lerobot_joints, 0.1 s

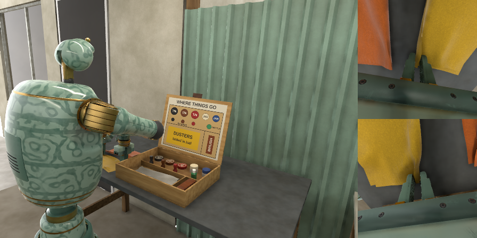R joints 77 -1 -100 83 101 -94 23, 390 74 14, -3 0 -100, 100 6 -3, 14. L joints 73 63 -95 114 94 -84 -8, 390 306 14, -2 0 -100, -100 -6 2, 11. Torso joints 322. Base. Camera -371 -969 599, 74 63 -23, 65 -76 4
{"right_j1.pos": 77.5, "right_j2.pos": -1.4, "right_j3.pos": -100.0, "right_j4.pos": 82.9, "right_j5.pos": 100.6, "right_j6.pos": -94.0, "right_j7.pos": 22.7, "right_grip.pos": 13, "left_j1.pos": 73.2, "left_j2.pos": 63.5, "left_j3.pos": -95.1, "left_j4.pos": 113.6, "left_j5.pos": 93.7, "left_j6.pos": -84.3, "left_j7.pos": -8.2, "left_grip.pos": 10, "t1.pos": 321.6, "forward.pos": 0.0, "left.pos": 0.0, "turn_left.pos": 0.0}

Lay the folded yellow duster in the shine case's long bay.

{"right_j1.pos": 77.2, "right_j2.pos": -1.5, "right_j3.pos": -100.2, "right_j4.pos": 82.9, "right_j5.pos": 100.7, "right_j6.pos": -94.0, "right_j7.pos": 22.8, "right_grip.pos": 12, "left_j1.pos": 72.9, "left_j2.pos": 63.5, "left_j3.pos": -95.3, "left_j4.pos": 113.7, "left_j5.pos": 93.6, "left_j6.pos": -84.1, "left_j7.pos": -8.2, "left_grip.pos": 10, "t1.pos": 321.3, "forward.pos": -0.1, "left.pos": 0.0, "turn_left.pos": 0.0}
